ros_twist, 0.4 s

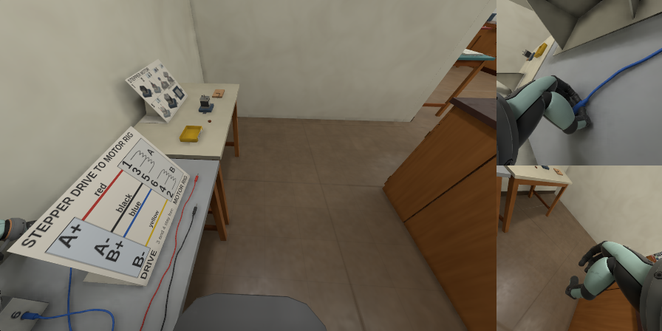R 246 -447 333, 0 0 -100, 100 -1 0, 14, tips 14 21 91, 14 58 92, 5 37 62. L 331 657 -3, 0 0 -100, -82 57 0, 2, tips 15 -27 90, 16 -48 91, 5 -37 61. Base. Camera 103 4 599, 70 3 -71, 4 -100 0

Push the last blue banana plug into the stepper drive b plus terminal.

right_twist: {linear: {x: 0.000, y: 0.000, z: 0.000}, angular: {x: 0.00, y: 0.00, z: 0.00}}
right_gripper: {position: 0.014}
right_thumb: {thumb_x: 0.000, thumb_y: 0.000, thumb_z: 0.000}
right_index: {index_x: 0.000, index_y: 0.000, index_z: 0.000}
right_middle: {middle_x: 0.000, middle_y: 0.000, middle_z: 0.000}
left_twist: {linear: {x: 0.000, y: 0.000, z: 0.000}, angular: {x: 0.00, y: 0.00, z: 0.00}}
left_gripper: {position: 0.000}
left_thumb: {thumb_x: 0.001, thumb_y: -0.007, thumb_z: -0.003}
left_index: {index_x: 0.001, index_y: 0.007, index_z: -0.002}
left_middle: {middle_x: 0.000, middle_y: 0.000, middle_z: -0.006}
cmd_vel: {linear: {x: 0.000, y: 0.000}, angular: {z: 0.000}}
